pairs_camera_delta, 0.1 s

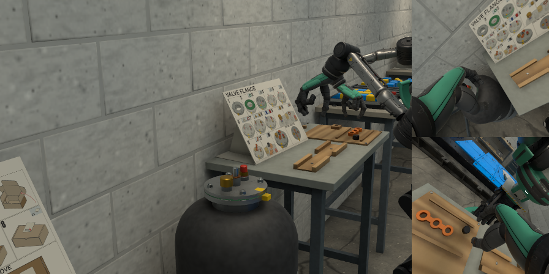R 628 -96 2076, 4 97 26, 85 11 -52, 41, tips 15 19 124, 24 75 126, 6 75 125, -10 40 66, -21 39 59. L 350 -81 1571, 4 97 26, 83 11 -54, 44, tips 15 -17 125, 24 -76 125, 6 -77 125, -10 -40 66, -22 -39 60. Base. Camera 567, -3 -97 -26

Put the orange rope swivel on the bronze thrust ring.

R: position x=-1 y=+0 z=-1 rotation rx=+0.1 ry=+0.0 rz=-0.1 grip=+1 thumb thumb_x=+0 thumb_y=+0 thumb_z=+0 index index_x=+0 index_y=+0 index_z=+0 middle middle_x=+0 middle_y=+0 middle_z=+0 ring ring_x=+0 ring_y=+0 ring_z=+1 little little_x=+0 little_y=-1 little_z=+0 | L: position x=-1 y=+1 z=-2 rotation rx=+0.1 ry=+0.0 rz=-0.1 grip=-1 thumb thumb_x=+0 thumb_y=+0 thumb_z=+0 ring ring_x=+0 ring_y=+0 ring_z=+0 little little_x=+0 little_y=+0 little_z=-1 | base forward=-3 left=-29 turn_left=-1.1
